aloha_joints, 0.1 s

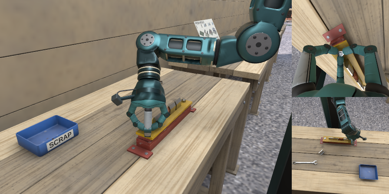R joints 7 1 91 39 -101 79, 372 31 48, 1 0 -100, 13 -99 0, 14, tips 0 -15 136, 13 7 136, -13 8 135. Torso joints 811. Base. Camera 301 563 389, 13 -91 -40, -99 -15 1
[0.131, 0.012, 1.592, 0.687, -1.756, 1.384, 0.09, 0.000, -0.015, 0.136, 0.013, 0.007, 0.136, -0.013, 0.008, 0.135, 0.811, 0.000, 0.000, 0.000]

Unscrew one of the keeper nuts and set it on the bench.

[0.127, 0.006, 1.600, 0.684, -1.737, 1.423, 0.10, 0.000, -0.015, 0.135, 0.014, 0.007, 0.136, -0.014, 0.008, 0.135, 0.811, 0.000, 0.000, 0.000]
